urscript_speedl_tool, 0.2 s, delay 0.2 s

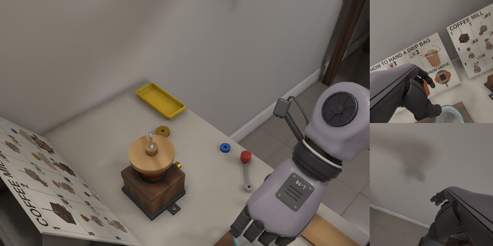R 562 285 1010, 0 100 0, -52 0 85, 96, tips 15 -12 123, 26 105 124, 5 106 125, -16 106 122, -40 102 103. L 114 488 273, -11 98 14, 66 -3 75, 25, tips 15 -19 125, 23 -74 126, 5 -44 74, -11 -40 66, -27 -38 59. Base. Camera 1455, 1 70 71, 100 -2 0

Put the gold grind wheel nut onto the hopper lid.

speedl(in_tool([0.000, 0.000, 0.000, 0.00, 0.00, 0.00]), a=5) # right
rq_move(0) # right
set_thumb([0.000, 0.000, 0.000]) # right
set_index([0.000, 0.000, 0.000]) # right
set_middle([0.000, 0.000, 0.000]) # right
set_ring([0.000, 0.000, 0.000]) # right
set_little([0.000, 0.000, 0.000]) # right
speedl(in_tool([0.127, 0.083, 0.066, -0.04, -0.04, 0.54]), a=5) # left
rq_move(169) # left
set_thumb([-0.001, 0.026, 0.000]) # left
set_index([0.005, -0.024, 0.000]) # left
set_middle([0.000, 0.000, 0.000]) # left
set_ring([0.000, 0.000, 0.000]) # left
set_little([0.000, 0.000, 0.000]) # left
set_base([0.000, 0.000, 0.00])
